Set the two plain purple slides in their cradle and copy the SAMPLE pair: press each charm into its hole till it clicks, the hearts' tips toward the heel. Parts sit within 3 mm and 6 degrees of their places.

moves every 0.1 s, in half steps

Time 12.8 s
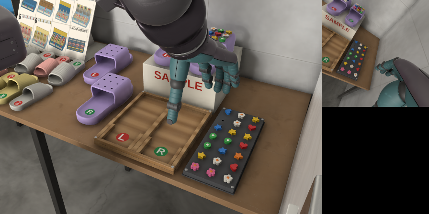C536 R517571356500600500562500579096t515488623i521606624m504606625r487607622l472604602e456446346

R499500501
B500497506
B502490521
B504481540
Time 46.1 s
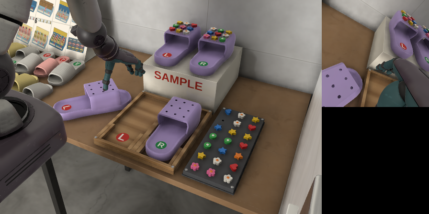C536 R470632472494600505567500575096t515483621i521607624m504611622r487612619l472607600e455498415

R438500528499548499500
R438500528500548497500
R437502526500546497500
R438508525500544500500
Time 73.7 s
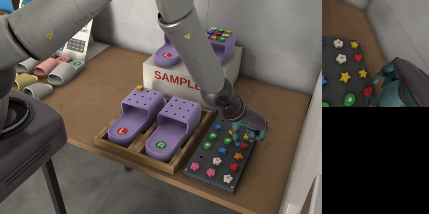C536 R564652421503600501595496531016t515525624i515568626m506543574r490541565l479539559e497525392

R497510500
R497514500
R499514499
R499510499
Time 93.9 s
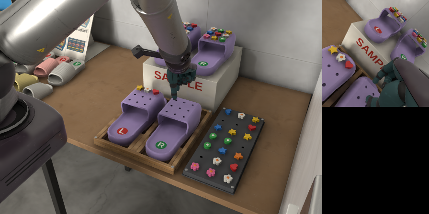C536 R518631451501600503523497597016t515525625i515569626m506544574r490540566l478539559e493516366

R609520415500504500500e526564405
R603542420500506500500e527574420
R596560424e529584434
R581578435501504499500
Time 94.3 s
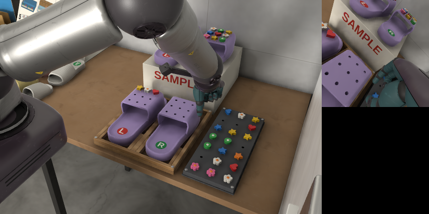C536 R535638438501600503526497596016t515525624i515569626m506544574r490540566l478539559e498528351

R568582447501504499500
R545576463
R525562480
R507540490
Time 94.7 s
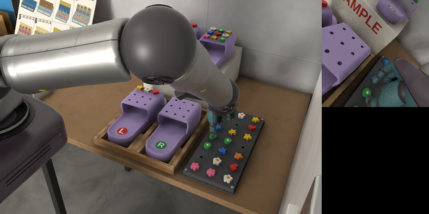C536 R543651432501600504527496596016t515525624i515569626m506544574r490540566l478539559e502542346

R500518497
hold
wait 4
R496498501
hold
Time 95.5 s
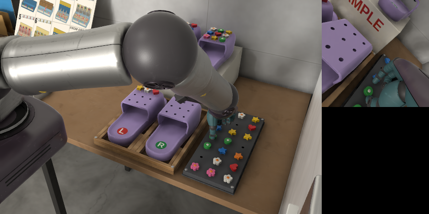C536 R543652432501600504528496596016t515525624i515569626m506544574r490540566l478539559e503544346

hold
hold
R499502499
R499508499
R499512499
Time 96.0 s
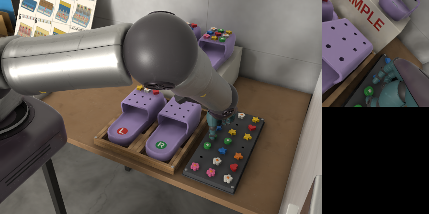C536 R543653432501600504528496596016t515525624i515569626m506544574r490540566l478539559e503544346

R499514499
R497512500
R496510498
hold
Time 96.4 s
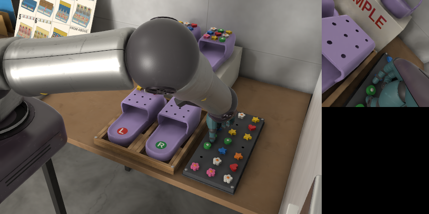C536 R543655432501600504528496596016t515525624i515569626m506544574r490540566l478539559e503546346

hold
hold
Rt500505500i500494500
hold
Ri500494500
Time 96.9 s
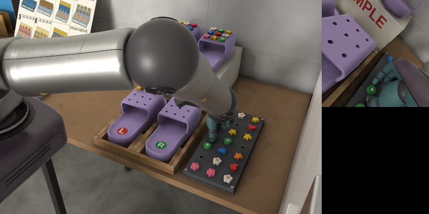C536 R543655431501600503528496596011t515528624i515565626m506544574r490540566l478539559e503546346

Rt500504500i500494500
Rt500504500i501494500
Rt500502499i500496499r500500499
Rt500504499i501496498m500500497r500500497l501500498
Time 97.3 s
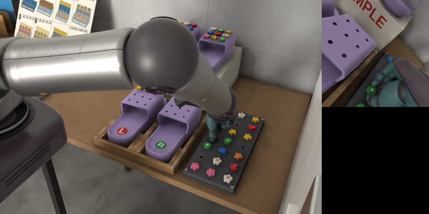C536 R543655431501600503528496596009t515529625i515562626m506544574r490540566l478539559e503546346

hold
Rm500500497r500500497l501500497
Rm500500497r500501498
hold
hold
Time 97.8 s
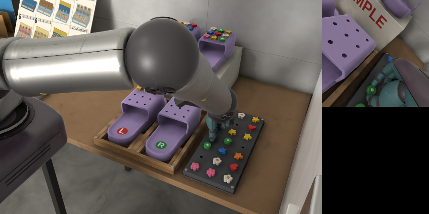C536 R543655431501600503528496596009t515529624i516562625m507544570r490541562l479539556e503546346

R500492500m500500498r500501498l500501499
R500486500
R499478501
R497474500
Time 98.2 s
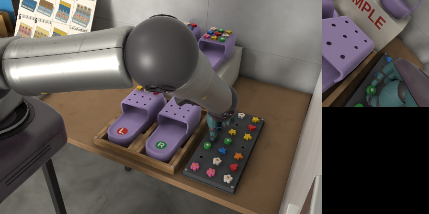C536 R543654431501600503528496596009t515529625i516562625m507544568r490541561l479540555e503545346

R497460500500498500500
R497444500500496500500
R497416500500488500500
R490398504500480500500
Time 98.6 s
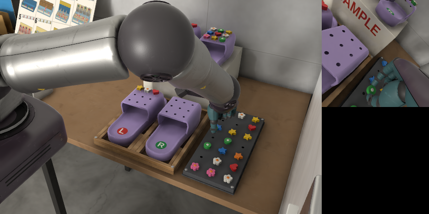C536 R543647432501600503526496596009t515529625i516562625m507544568r490542561l479540555e501540345

R467396517500470500500
R434408535500464500500
R405438551500460500500t501505499i500497499
R386464560500462500500
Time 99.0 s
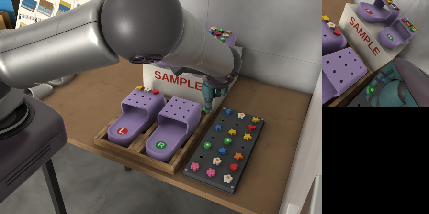C536 R535630436501600504507496600009t515529625i516562625m507544568r490542561l479540555e497532343

R378484565499464501500
R375494568499468501500
R373498569500468500500
R373500569501468501500
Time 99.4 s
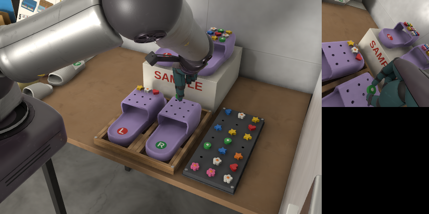C536 R515628447500600503487497599008t515530624i515562625m507544568r490542561l479540555e497528350

R375498568501468501500
R373498566500468500500
R379498564500468500500
R390502559500472500500
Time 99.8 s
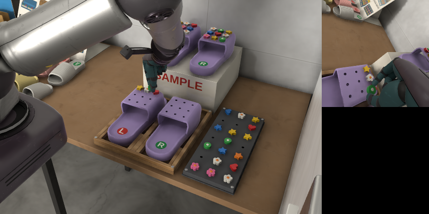C536 R494628459499600503469497595008t515530624i515562625m507544568r490542561l479540555e499526361

R416512542501478501500
R448522527
R474520510500494500500
R489512502
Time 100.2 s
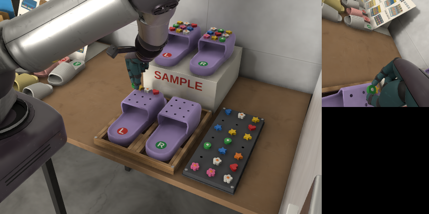C536 R483631465499600503460497592008t515530624i515562625m507544568r490542561l479540555e500527369

R494504500500498500500
hold
R499498499
hold
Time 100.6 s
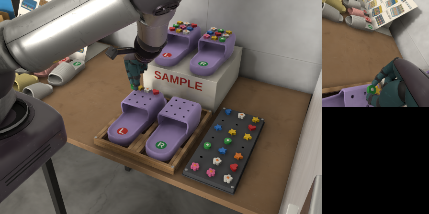C536 R483632465498600503459497591008t515530624i515562625m507544568r490542561l479540555e501527369

R501502499
R501508499
R503514497
R500516497
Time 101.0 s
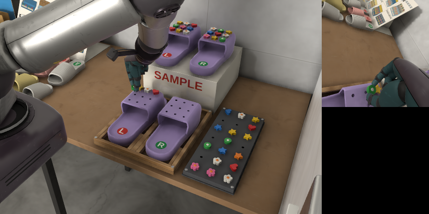C536 R483633465498600503459497591008t515530624i515562625m507544568r490542561l479540555e501528370

R500516497
R499514499
R499514499
R499514499
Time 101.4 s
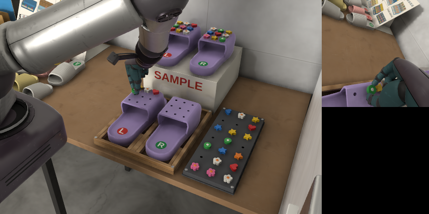C536 R483636464498600503459497591008t515530624i515562625m507544568r490542561l479540555e502530370

R499512499
R499510499
R499506499
hold
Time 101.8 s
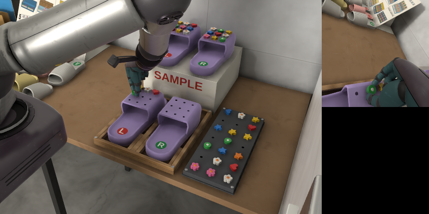C536 R483638464498600503459497591008t515530624i515562625m507544568r490542561l479540555e503531371

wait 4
R499500499
hold
hold
Rt500502500i500498500
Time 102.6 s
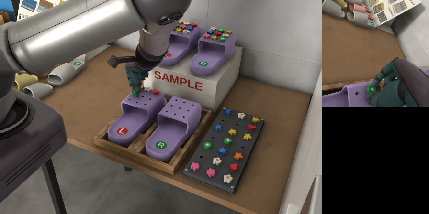C536 R483638464498600503459497591008t515530624i515562625m507544568r490542561l479540555e503532371

Rt500499500i500499500
Rt500498500i500502500
Rt500496500i500504500
Rt500495500i500505500
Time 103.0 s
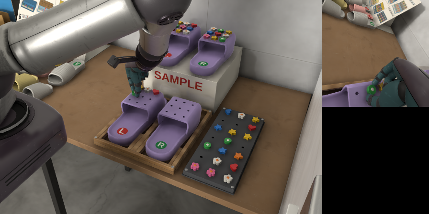C536 R483638464498600503459497591011t515528625i515564626m507544568r490542561l479540555e503532371

Rt500497500m500500501r500500501l500500501
Rm500500502r500500502l500500502
Ri500501500
Rm500500502r500500502l500500502
Rm500500502r500500502
Rm500500502r500500502
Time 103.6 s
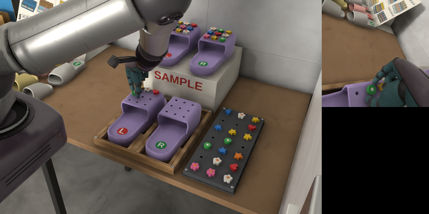C536 R483638464498600503459497591016t515525625i515568626m507544571r490541564l478540558e503532371

Rm500500502l500500501
Rm499500502r500499501
Rm499500502r500499501l500499501
Rm500500502
Rr500500501l501499501
R499498499m500500501r500500501
R499492499
R499484499
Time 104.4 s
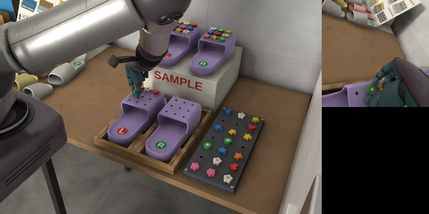C536 R483638464498600503459497591016t515525625i516569626m506543574r490540566l479539560e503532371

R500472497
R507462496500502500500i500501500
R532464487500508500500
R560472477500514500500
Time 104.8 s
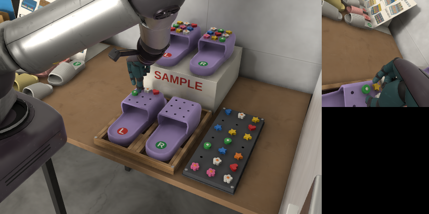C536 R486632463499600503461497592017t515525625i516569626m506543574r490540566l479539560e501528368

R592484464500520500500
R612492456500524500500
R620496453500528500500
R625498452500528500500
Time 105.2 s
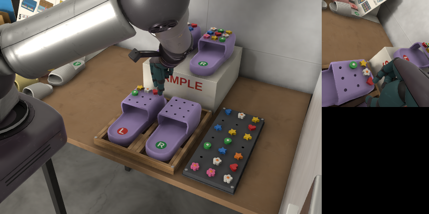C536 R504631457499600503475497597017t515525625i516569626m506544574r490540566l479539560e501530359

R623498450500528500500
R623500450501528499500
R623502450501528499500e503526465
R623508453499530499500e505530473
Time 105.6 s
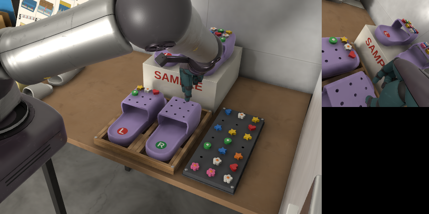C536 R525631449499600504490496599017t515525625i516569626m506544574r490540566l479539560e501533352

R622518452499530499500e509536481
R619532455499530499500e513540491
R612550456500530500500
R603564458500528500500
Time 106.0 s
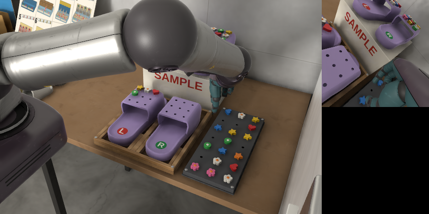C536 R543635442500600503505497600017t515525625i516569626m506544574r490540566l479539560e503540350

R592572464500526500500
R577572469500524497500
R552564479
R527554488500510497500
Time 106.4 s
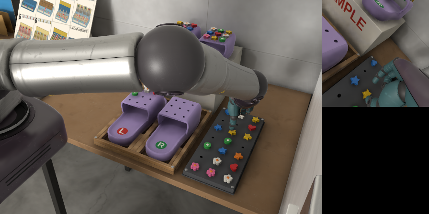C536 R558649437500600503520497598017t515525625i516569626m506544574r490540566l479539560e506550351

R510534496
hold
R499504499
hold
hold
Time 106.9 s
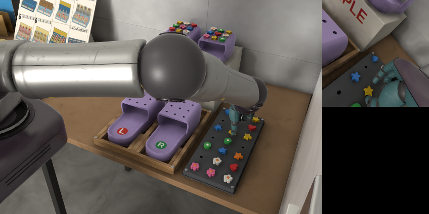C536 R559652436501600503521497598017t515525625i516569626m506544574r490540566l479539560e507554351

R499502499
R499508499
R499512499
R496514498
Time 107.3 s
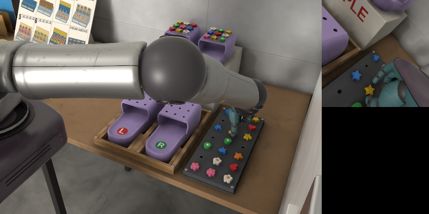C536 R559654436501600503521497598017t515525625i516569626m506544574r490540566l479539560e507555351

R496510498
R496508498
hold
hold
Rt500505500i500494500
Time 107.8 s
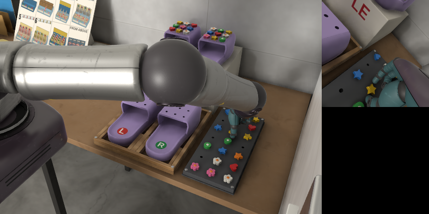C536 R559655436501600503521497598017t515525625i516569626m506544574r490540566l479539560e507556351

hold
Rt500506500i500494500
Rt500506500i500493500
Ri500493500
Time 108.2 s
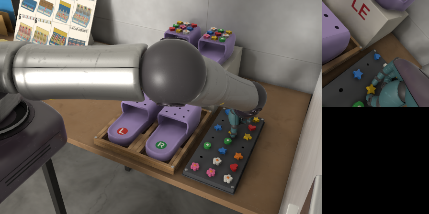C536 R559655436501600503521497598010t515529625i516564626m506544574r490540566l479539560e507556351

Rt500506499i500499499
Ri501493498m500500499r500500499
Rm500500497r500500497l500500498
Rt501506498i501492498
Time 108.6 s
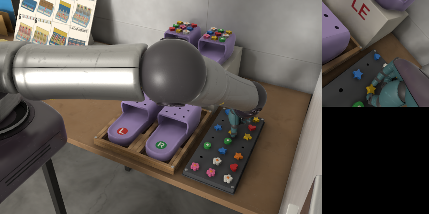C536 R559655436501600503521497598008t515530625i515562626m506544573r490540565l479539559e507556351

Rm500500497r500500497l500500497
Rm500500497r500500497
R497500500
Rm500500498r500501498l500501498
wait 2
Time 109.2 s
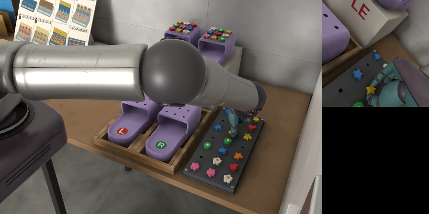C536 R559655436501600503521497598008t515529625i515562626m506544569r490541560l478540555e507556351

R497494500
R497486500
R497480500
R497474500
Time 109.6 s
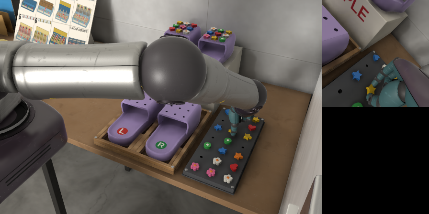C536 R559653436501600503521497598008t515529625i516561626m506544569r490541560l478540555e507555351

R493466501500502500500
R484454501500504500500
R459448508500510500500
R429444515500518500500
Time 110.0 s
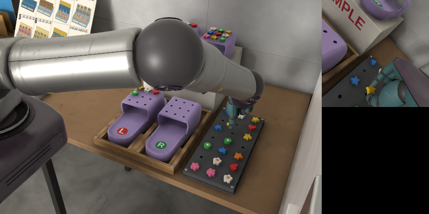C536 R555646437501600503524497597008t515529625i516561626m506544569r490541560l478540555e505548351

R402442524500524500500
R386438527500528500500
R379438528500530500500
R376442528500532500500
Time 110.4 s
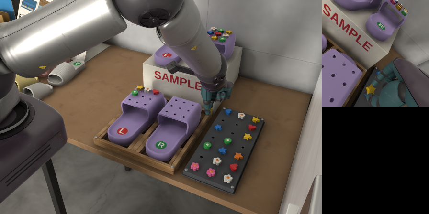C536 R540638441501600503537496593008t515529625i516561626m506544569r490541560l478540555e499527357

R375448527499532501500
R373456528499532501500
R370466528500532500500
R369476529500532500500
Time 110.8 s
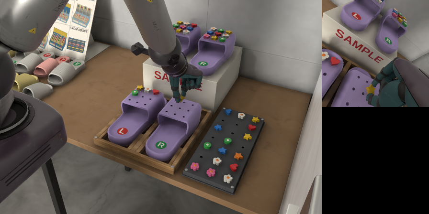C536 R519630446501600503554497584008t515529625i516561626m506544569r490541560l478540555e485506376

R367486531500532500500
R369492529499532499500
R375496527499530499500
R387498523499526499500
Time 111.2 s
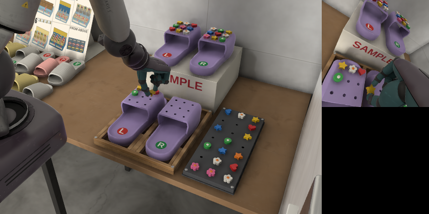C536 R495629452502600503570496572008t515529625i516561626m506544569r490541560l478540555e468497396

R417510517499518499500
R449522510500512500500
R476522503
hold
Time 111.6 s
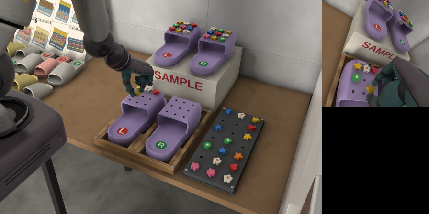C536 R486632454503600502575496567008t515529625i516561626m506544569r490541560l478540555e462497406

hold
hold
hold
R500506497e511506500
R500512497e517512503
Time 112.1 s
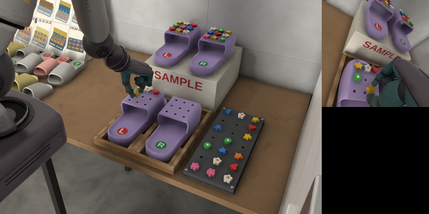C536 R486632454503600502574496567008t515529625i516561626m506544569r490541560l478540555e462497407

R500516497e520516506
R499518499e517516509
R499516499e517514509
R500514497
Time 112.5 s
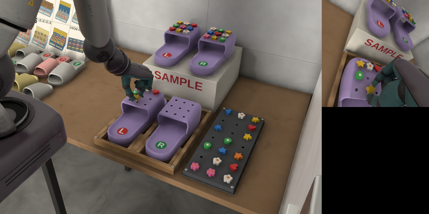C536 R486635454503600502574496567008t515529625i516561626m506544569r490541560l478540555e465500408

R500514497
R500514497
R500512500
R499508499
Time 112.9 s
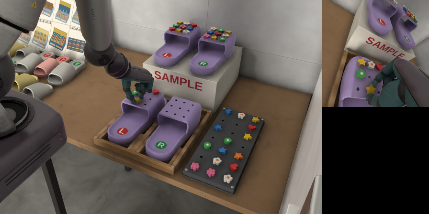C536 R486637454503600503574496567008t515529625i516561626m506544569r490541560l478540555e468502409

R499506499
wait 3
Rt500503499i500497499
Rt500499500i500499500
Rt500498500i500502500
Rt500496500i500504500
